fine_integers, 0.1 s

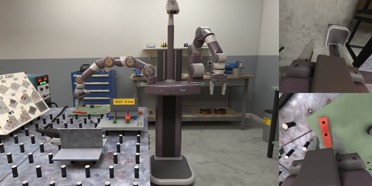R 86 -761 79, -4 -14 -99, -96 29 -1, 43. L 328 261 231, -1 0 -100, -3 -100 0, 65. Base. Camera 1570 -211 481, -98 -3 -19, -3 100 -2
8559,-76100,7927,18020,-24309,1390,4289,32826,26136,23129,31378,-490,-136,6491,0,0,0

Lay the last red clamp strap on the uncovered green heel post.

8472,-76192,7309,18022,-24302,1398,4289,32825,26106,23143,31375,-492,-139,6490,0,-7,1
